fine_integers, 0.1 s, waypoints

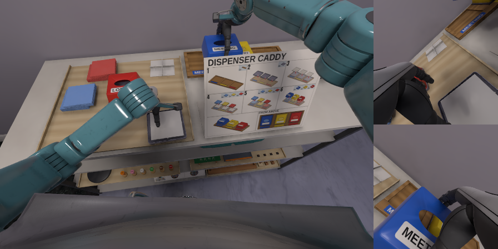R 710 -116 206, 0 0 -100, 99 12 0, 96, tips 16 -23 117, 21 115 119, 4 115 121. L 447 128 109, 2 0 -100, -97 -24 -2, 71, tips 15 12 123, 15 -105 124, 7 -43 74. Base. Camera 122 2 566, 51 2 -86, 4 -100 0
70966,-11642,20589,20882,23456,-6,9600,1564,-2262,11724,2136,11522,11926,406,11523,12102,44738,12765,10906,-24687,19226,-147,7104,1497,1172,12283,1520,-10542,12366,660,-4322,7395,0,0,0

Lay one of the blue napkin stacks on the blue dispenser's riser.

70975,-11619,20582,21082,23276,-60,9600,1480,-1954,11824,2066,10888,12155,408,10928,12285,47525,22708,11891,-24673,19236,-170,7167,1472,1230,12260,1526,-10586,12350,655,-4327,7372,-33,-11,2
